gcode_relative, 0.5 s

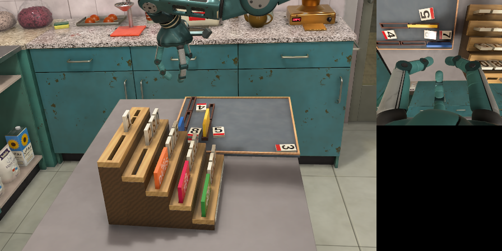R 629 27 225, 0 0 -100, 30 95 0, 30, tips 0 -23 152, 20 12 153, -20 12 152. Base. Camera 179 1066 644, 34 -82 -46, -93 -35 -6

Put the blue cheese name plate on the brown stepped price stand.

G91 G1 X0.0 Y0.0 Z-48.8 A0.0 B0.0 C0.0 S30.9
